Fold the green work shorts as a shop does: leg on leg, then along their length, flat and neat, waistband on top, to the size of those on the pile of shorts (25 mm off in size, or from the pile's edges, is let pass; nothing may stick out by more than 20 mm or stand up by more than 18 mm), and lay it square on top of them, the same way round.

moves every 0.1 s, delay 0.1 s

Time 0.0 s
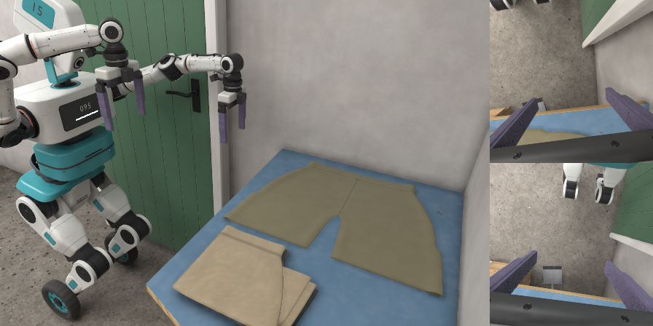C530 R409613509500600500546500589128e338561488 L489648558500600500546500589128e429596601

hold
R500498500 L500498500
R500492500e500492500 L500492500e500492500
R500485500e500484500 L500485500e500484501
R500479500e500480500 L500479500e500480499
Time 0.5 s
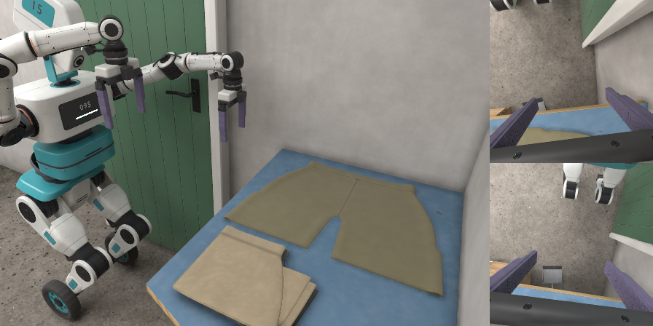C530 R409609509500600500546500589128e338558488 L489644558500600500546500589128e429592601

R500475500e501480501 L500475500e499480496
R500476500e501480501 L500476500e499480496
R500479500e500480500 L500479500e500481499
R500481500e500480500 L500481500e500480500
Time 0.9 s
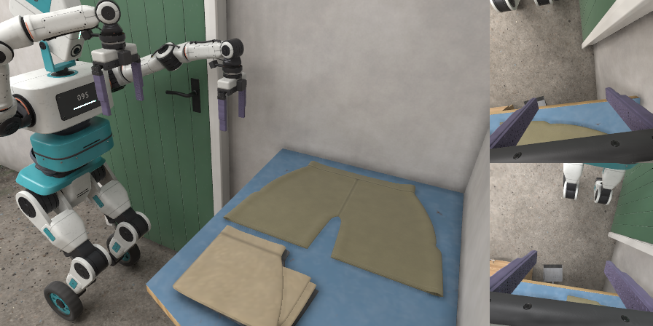C530 R408599508500600500546500589128e338549488 L489634558500600500546500589128e429583600

R500482500e500480500 L500482500e500480501
R500481500e500480500 L500480500e500480500
R500480500e500480500 L500480500e500481500
R500480500e500480500 L500480500e500481500
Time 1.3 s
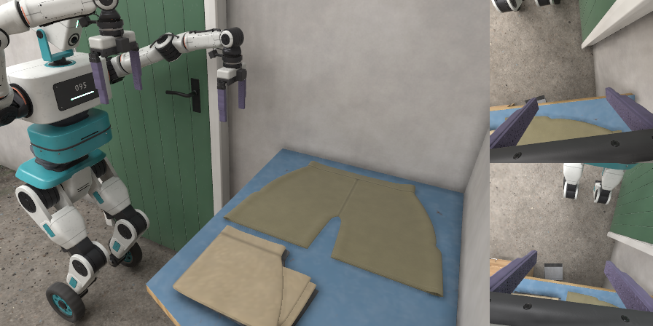C530 R409591508500600500546500589128e338542488 L489626558500600500546500589128e429577600

R500481500e500480500 L500481500e500481500
R500484500e499480499 L501484500e501480502
R500490500e499484498 L500490500e502483505
L500497500
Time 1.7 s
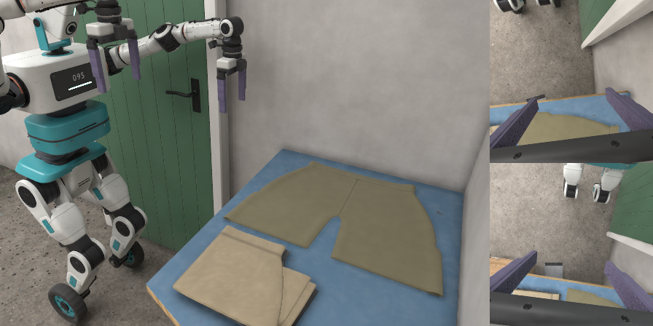C530 R408583509500600500546500589128e338531488 L489618558500600500546500589128e429566601

R500500500
hold
hold
hold
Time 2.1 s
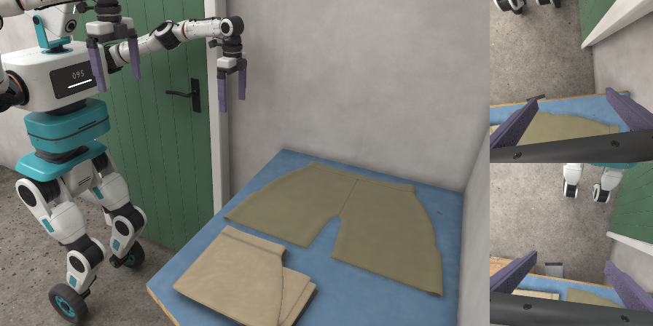C530 R408583509500600500546500589128e338531488 L489618558500600500546500589128e429566601

B502500494
B506500480
B512500464
R500500497 L500500497 B517499451
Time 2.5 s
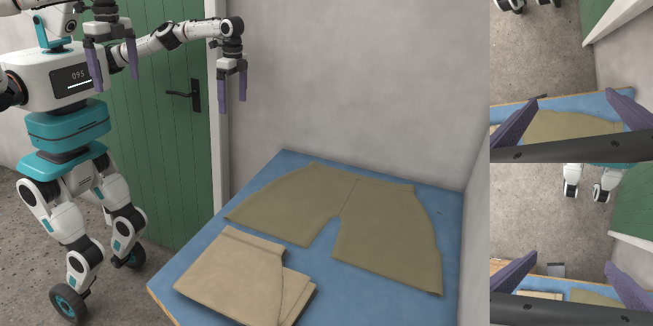C530 R407583503500600500551500586128e335531486 L490618548500600500551500586128e433566594

B520499441
B521499434
R499500500 B522499432
L500500500 B521498435
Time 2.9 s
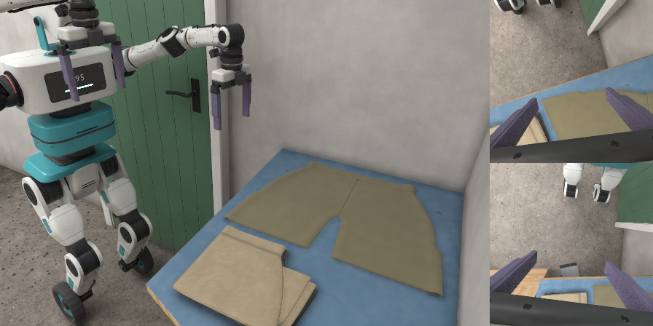C530 R398583482500600500567500574128e324531480 L488618510500600500567500574128e441566566

B519498442
B516499452
L500499501 B511500465
B506500481
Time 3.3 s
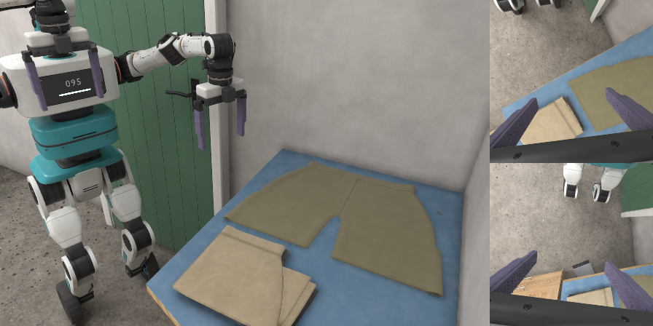C530 R389583467500600500578500563128e315531477 L482618481500600501578500563128e444566544

R501499502 L501499502 B505500494
L501499502 B513500500
B527500501
B542500501
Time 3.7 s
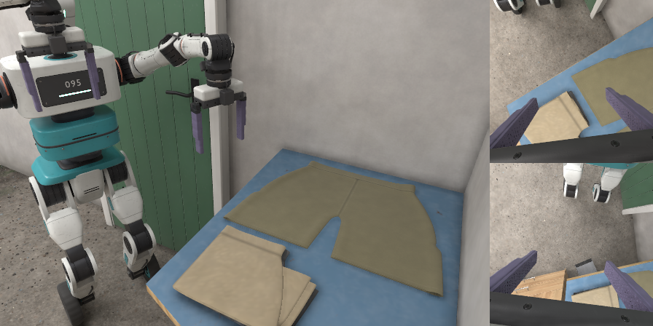C530 R391583463500600499578500562128e319531472 L485617476500600500578500562128e448566539

B552500500
B555500499
B553500499
B546500500
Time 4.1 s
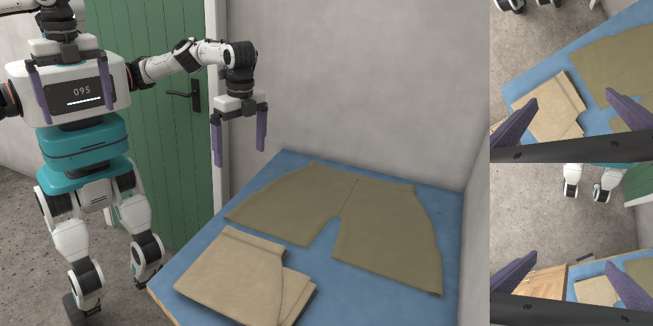C530 R405583446500600500578500562128e330531458 L498618459500600500578500562128e459566525

B535500500
B520500500
B507500502
B503500512
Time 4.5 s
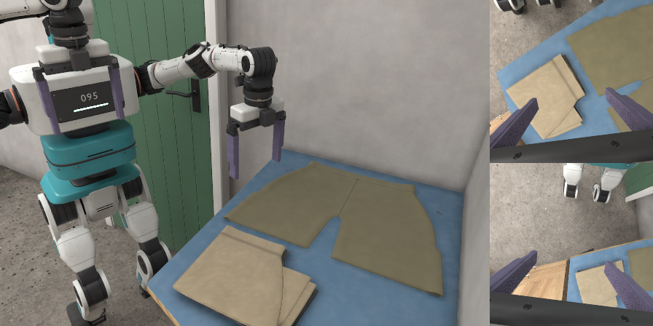C530 R413583435500600500578500562128e340531445 L507618448500600500578500562128e470566512

B507500527
R503501500 L503501501 B514501543
B519501555
B522501563
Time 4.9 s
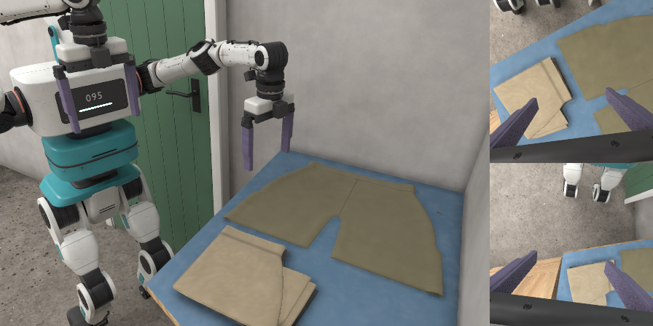C530 R429583439500600500570500571128e355531440 L520618463500600500570500571128e475566522

L500500501 B523501567
B522501567
B521501562
B518501554
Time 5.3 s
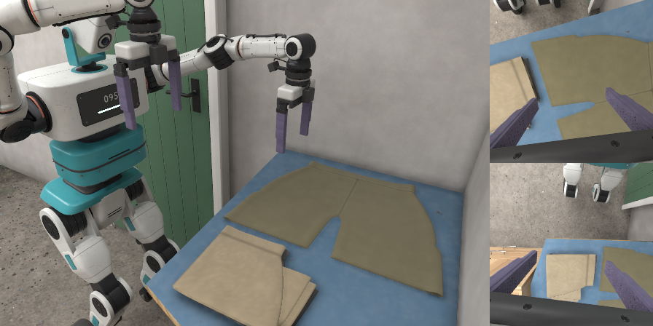C530 R453583447500600500554500584128e381531433 L538618490500600500554500584128e482566538

B514501543
L499499499 B509501529
B504500513
R498500499 L498499498
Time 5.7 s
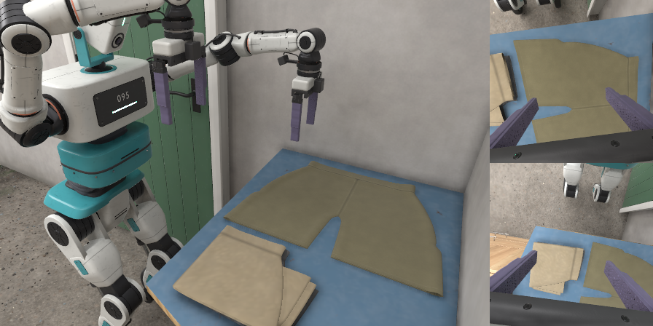C530 R464583453500600500546501589128e394531432 L544618504500600500546500589128e484566546

R498500498
hold
hold
L501501500
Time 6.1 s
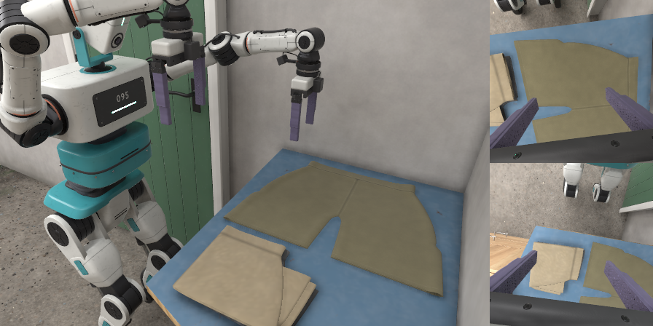C530 R464583453500600500546500589128e393531432 L544618503500600500546500589128e484566546

hold
hold
hold
R502505502501503500500 L502503504501503500500
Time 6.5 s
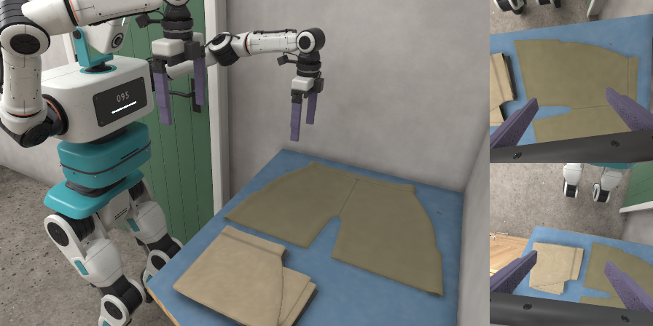C530 R464583453500600500546500589128e393531432 L544618503500600500546500589128e484566545

R503510504501506500494 L503505507501506500494
R504512504502507501500 L504507509501507501500
R505513505502507501491 L504508510502507501491
R506515505502508501500 L505509511502508501500
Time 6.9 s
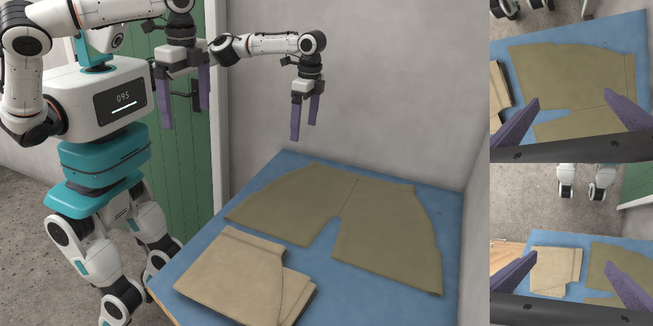C530 R465588454499600502555499584128e395532431 L545621506499600502555499584119e485568546

R506516506502509500487 L506508512502509500496
R506517507502510500500 L506509514503510500500
R506518507503510501495 L505510514503510501495
R507519507503511501500 L506511514503511501500
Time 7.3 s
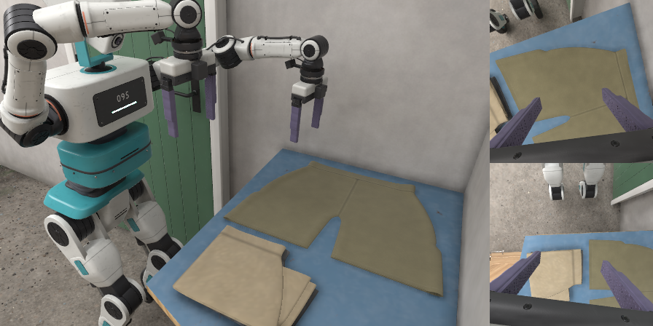C530 R468596457499600506567497574110e397534431 L548625512499600506567496574110e486570548

R508520508503512501495 L507512515503511501495
R508521508503512501500 L507512516503512501500
R508522508503512500495 L508512516503512501495
R508523508503513500500 L508512516503513501500
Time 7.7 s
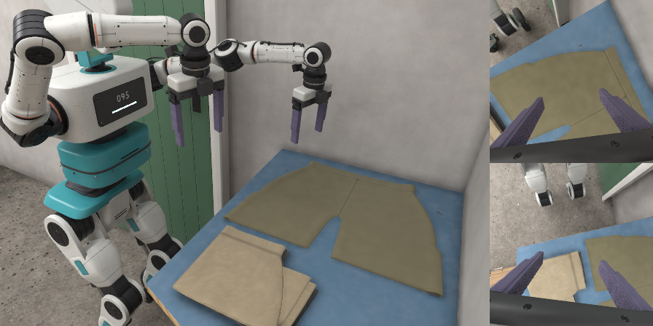C530 R471606461499599511580494560100e401536431 L551631519498599511579495560100e488573550

R508523508503513501495e509511493 L508512518503513500495
R508523509503513501500 L507514518503513501500
R509524509504514501494 L508514518503514501494
R509524510504514501500 L508514518503514501500
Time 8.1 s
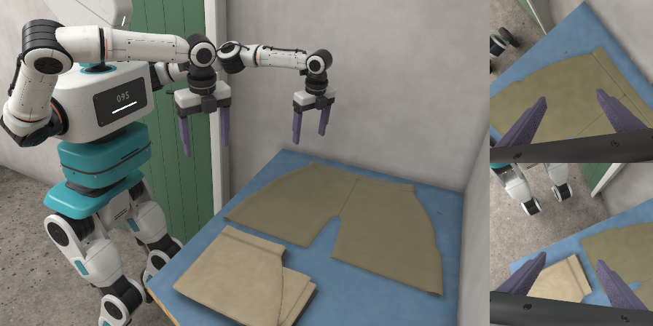C530 R475616465500599516591493542089e405541429 L554637527500599516590494542089e490575554

R508525509503514501494 L508513519504514501494
R509525509503514500500 L508513519504514501500
R509524509504514500495 L508514518503514500495
R509524509504514501500e509512495 L508514518503514500500
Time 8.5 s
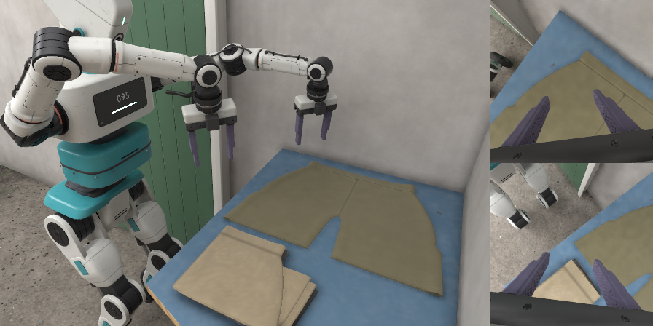C530 R479627469503598521598493521078e409544429 L558643535503598521598493521078e491577559

R509524509503514501495e510515493 L508513518504514501495
R509524509503514500500 L508513518504514501500
R509523509503513500495 L508513518503513501495
R508522509503513501500 L508512518503513501500
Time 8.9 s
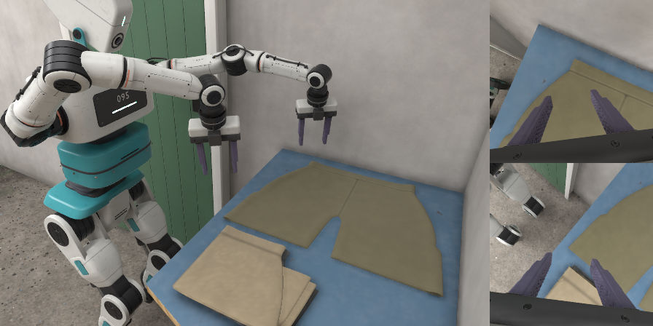C530 R483638473506597524600494499068e413550428 L561649544506597525600494499068e492579563

R508522508503513501495 L508513516503513501495
R507522507503512501500 L507512515503512501500
R507520507503511500496e507510499 L507511515502511500496
R507519508503511500500e507513496 L506510515502511500500
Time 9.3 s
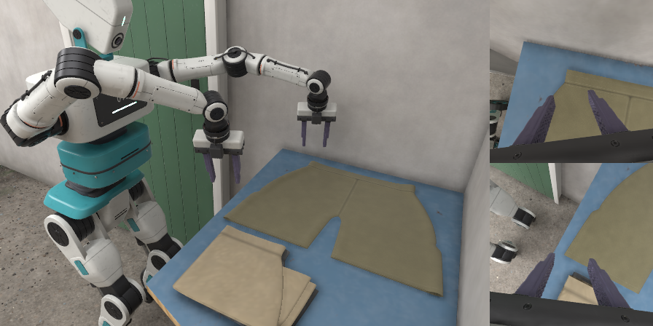C530 R486648477509596527598496480059e417554429 L565654551510596528598496480059e492582568

R507518507503511500497e507513496 L506510514503511501497
R506517506502510500500e507510500 L506510513503510501500
R506516506502509501497e506507503 L506509512502509500497
R505515506502508501500 L505508511502508500500
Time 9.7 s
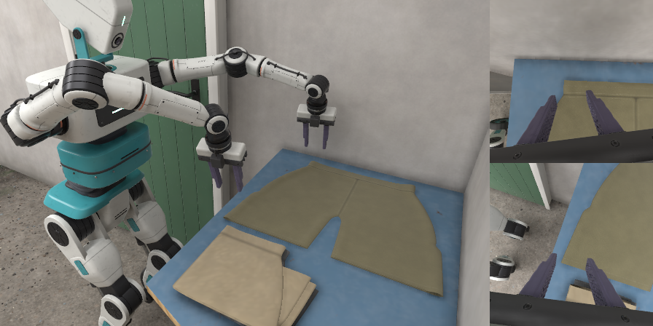C530 R489655479513595529594498466053e420558428 L567658556513595529594498466053e493583570

R505514505502508500497 L504508511502507501497
R505512504502507500500 L504507509502507501500e500507507
R504511504502506500500 L504506508501506500500e500506509
R502506502501504500500e502505499 Le500503506
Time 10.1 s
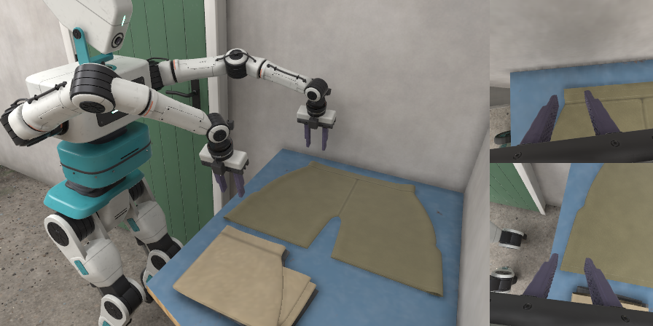C530 R491661482515594531589500455050e423561430 L569662561515594530589500455050e493585575

L501501501500501500500
hold
R500500500
R501501500
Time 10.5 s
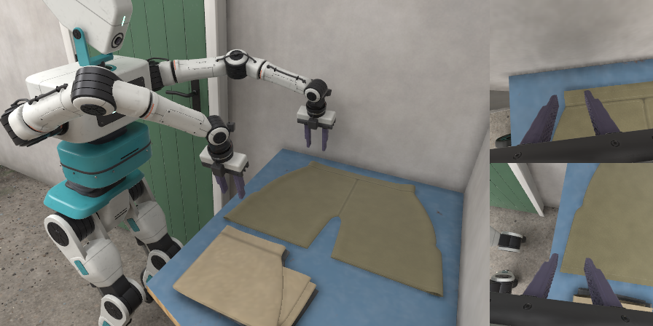C530 R491662482516594531589500454050e423562430 L569662561516594530589500454050e493586575

R501504500 L500503500
R500508499 L500507500
R500511499 L500511500
R500513500 L500513500
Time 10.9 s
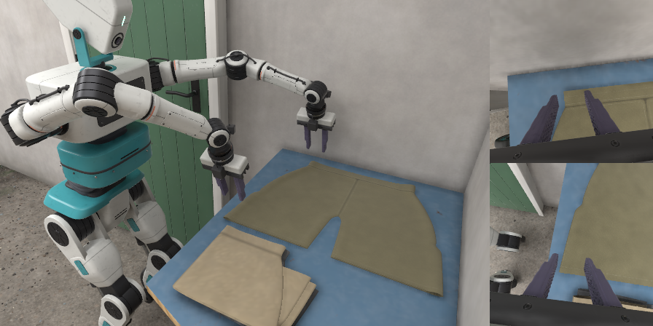C530 R491665482516594530589500454050e424564430 L569665561515594530589500454050e493587575

R501514499 L500514500
R501515499 L501515500
R501515499e504515495 L501516500
R501515499e503514495 L500515500
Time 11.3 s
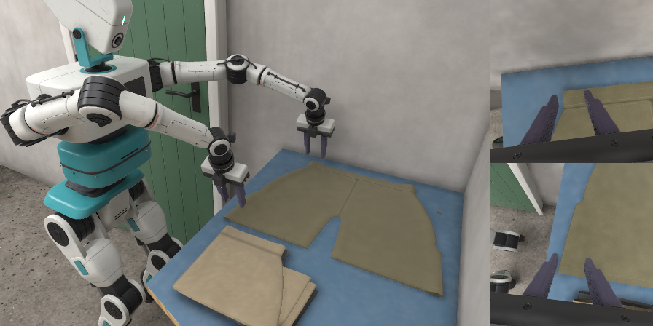C530 R492671481516594530589500454050e426569429 L569671561515594530589500454050e493591574

R501514499e503510499 L500514500
R501513499e503507501 L500513500
R501511499e503509499 L501511500
R500509500e502510497 L501509500
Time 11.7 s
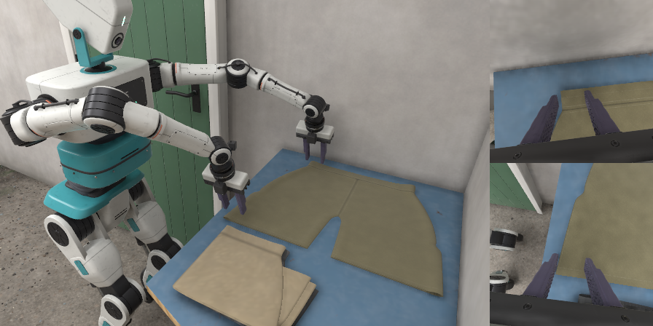C530 R492677481516594530589500454050e427573428 L569677561515594530589500454050e494594572

R500505500 L500505500
hold
hold
hold
hold
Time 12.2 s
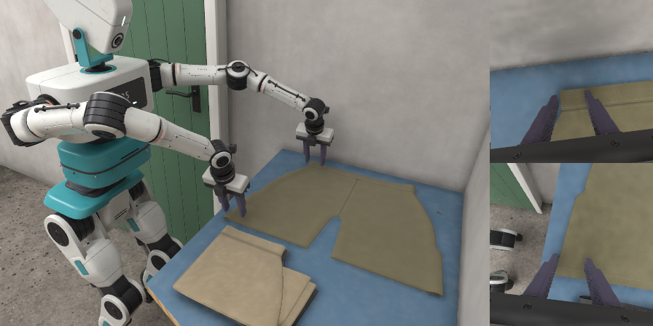C530 R492679481516594530589500454050e427574428 L569678561516594530589500454050e494595572

R500501500 L500501500
R500502500 L500503500
R500502500 L500504500
R500502500 L500503500
L500503500
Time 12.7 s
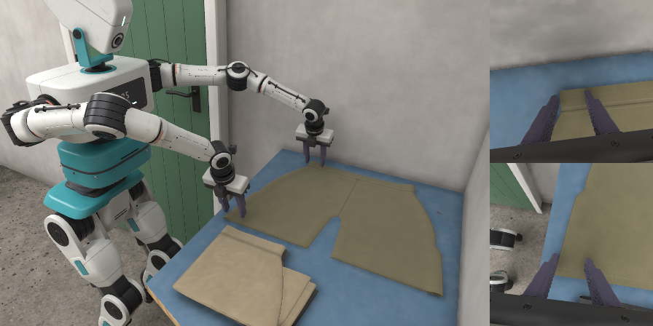C530 R492679481516594531589500454050e427575428 L569680562515594530589500454050e494596572

R500501500 L500503500
R500502500 L500504500
R500502500 L500504499
R500502500 L500504499
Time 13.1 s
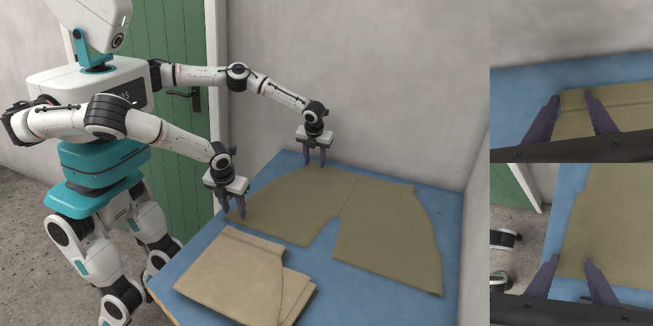C530 R492680481516594531589500454050e428575428 L569681562516594530589500454050e494597572

L500504500
R501502500 L500505500500501500500
R501502500
R500503500
